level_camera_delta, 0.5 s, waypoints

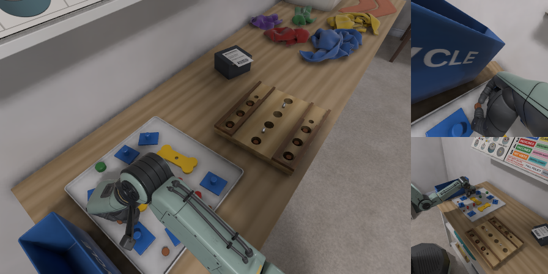R -236 568 191, 0 100 0, -98 0 21, 3, tips 22 39 128, 24 69 130, 8 52 83, -14 49 74. Base. Camera 573, -2 78 63, 100 3 0

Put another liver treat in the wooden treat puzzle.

R499483500500500500498t500502499i500498499m500500500r500500501 B500500500
